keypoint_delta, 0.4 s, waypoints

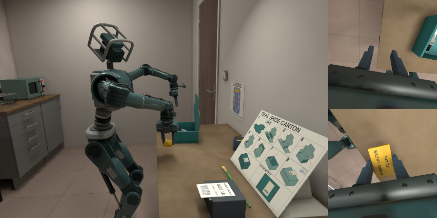R 14 419 1046, 5 99 16, 97 0 -24, 43. L 93 324 1612, 13 99 -1, -5 0 -100, 40. Base. Camera 507, -1 22 98, 100 3 0

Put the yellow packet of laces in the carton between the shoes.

R521467551526500508496501485 L500500500
